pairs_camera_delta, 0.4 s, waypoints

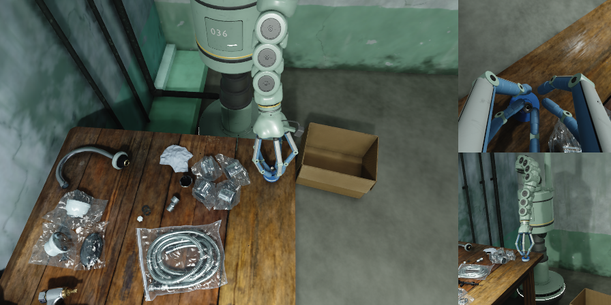R 136 57 864, 15 84 53, -98 5 19, 25, tips 0 -18 190, 17 -5 190, 10 14 190, -12 17 191, -20 -7 191. Camera 833, -4 -50 -87

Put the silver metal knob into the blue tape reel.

position x=+0 y=+6 z=+11 rotation rx=+0.0 ry=+0.0 rz=+0.0 grip=-2 thumb thumb_x=+0 thumb_y=-1 thumb_z=+0 index index_x=+1 index_y=+0 index_z=+0 middle middle_x=+1 middle_y=+1 middle_z=-1 ring ring_x=+2 ring_y=-3 ring_z=-1 little little_x=+3 little_y=+1 little_z=-1
